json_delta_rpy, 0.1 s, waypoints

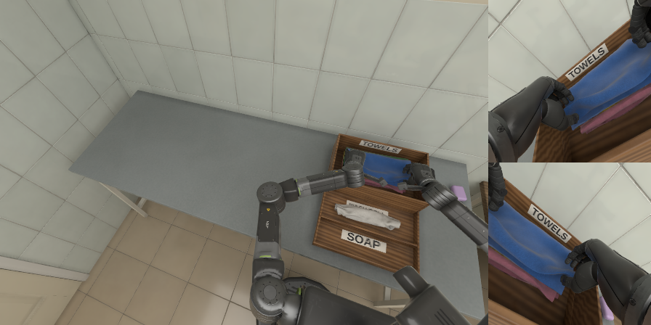R 666 -186 103, 32 3 -95, 94 9 32, 25, tips 15 26 124, 21 67 125, 4 67 125, -13 67 122, -28 69 109. L 661 21 102, 31 -4 -95, -95 8 -31, 29, tips 15 -25 125, 21 -69 126, 4 -68 125, -13 -69 121, -28 -70 109. Base. Camera 5 223 1010, 48 25 -84, 35 -93 -7

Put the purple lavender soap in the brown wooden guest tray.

{"right": {"position": {"x": -3.5, "y": -0.2, "z": 1.0}, "rotation": {"roll": -0.1, "pitch": 2.6, "yaw": 0.0}, "grip": 0.35, "thumb": {"thumb_x": 0.0, "thumb_y": -3.8, "thumb_z": 0.0}, "index": {"index_x": 0.0, "index_y": 4.2, "index_z": 0.0}, "middle": {"middle_x": 0.0, "middle_y": 4.2, "middle_z": 0.0}, "ring": {"ring_x": 0.0, "ring_y": 4.6, "ring_z": 0.0}, "little": {"little_x": 0.0, "little_y": 4.7, "little_z": 0.0}}, "left": {"position": {"x": -3.5, "y": -0.3, "z": 1.2}, "rotation": {"roll": -0.1, "pitch": 1.6, "yaw": 0.0}, "grip": 0.38, "thumb": {"thumb_x": 0.0, "thumb_y": 3.3, "thumb_z": 0.0}, "index": {"index_x": 0.0, "index_y": -3.2, "index_z": 0.0}, "middle": {"middle_x": 0.1, "middle_y": -2.5, "middle_z": 0.0}, "ring": {"ring_x": 0.0, "ring_y": -3.0, "ring_z": 0.0}, "little": {"little_x": 0.0, "little_y": -4.2, "little_z": 0.0}}, "base": {"forward": 0.0, "left": -0.6, "turn_left": 0.0}}
